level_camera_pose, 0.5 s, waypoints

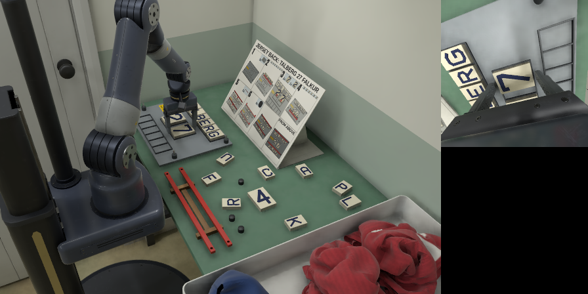R -141 883 1267, -1 100 0, -90 -1 -44, 88. Base. Camera 925, 0 61 79, 100 0 0
R465721567499600500410499456088 B500500500

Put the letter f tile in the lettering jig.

R471712552499600500412499453072
